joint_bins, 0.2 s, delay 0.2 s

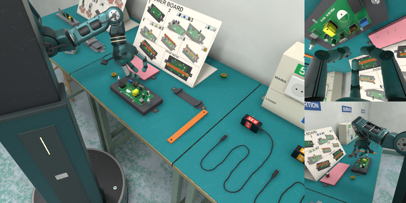R joints 89 9 99 -33 -108 -51, 26 -407 102, -4 -44 -90, 77 -59 25, 28, tips 0 -23 153, 19 11 153, -19 11 153. Torso joints 828. Base. Camera -781 -198 754, 67 -22 -71, -33 -94 -2

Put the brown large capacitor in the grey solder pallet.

130 125 132 173 127 188 49 128 128 128 128 128 128 128 128 128 128 128 128 128
